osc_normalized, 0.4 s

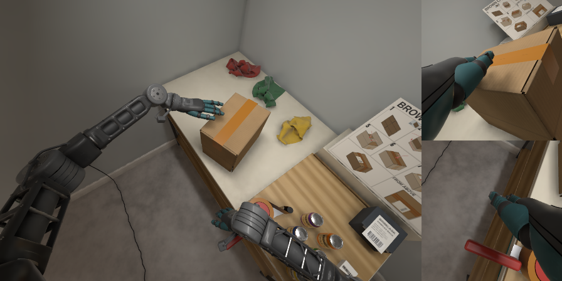R 214 -67 924, -53 -26 -81, 64 50 -58, 30, tips 56 103 75, 27 143 96, 4 154 102, -17 145 97. L 626 117 1001, 6 -30 -95, -31 90 -31, 16, tips 55 -104 74, 27 -140 102, 2 -129 121, -18 -145 97. Base. Head 10 62. Camera 224 11 1597, 46 8 -88, 17 -98 0

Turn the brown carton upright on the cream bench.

[0.331, 0.021, 0.056, 0.432, -0.073, -0.539, 0.38, 0.000, 0.000, 0.000, 0.000, 0.000, 0.000, 0.000, 0.000, 0.000, 0.000, 0.000, 0.000, -0.047, -0.018, 0.032, -0.320, 0.297, 0.119, 0.39, 0.000, 0.000, 0.000, 0.002, -0.013, -0.017, 0.013, -0.157, -0.119, 0.000, 0.000, 0.000, 0.000, 0.000, 0.000, 0.000, 0.000]
